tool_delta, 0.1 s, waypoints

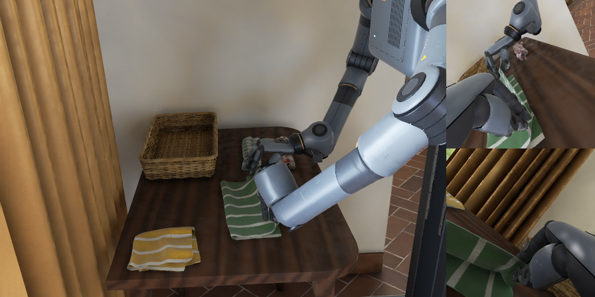R 66 597 1197, -60 80 -3, -80 -60 -5, 0, tips 15 40 124, 24 50 124, 6 53 126, -13 48 121. L 109 595 940, 1 98 21, -2 21 -98, 0, tips 15 -45 124, 24 -51 125, 6 -50 126, -13 -47 121. Base. Camera 648, -2 40 92, 100 4 0

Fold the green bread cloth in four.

R501482507497500500500t506532484i498482491m500487493r500500500 L512506519496501506500t507468484i498520491m500512494r500500500 B500500500
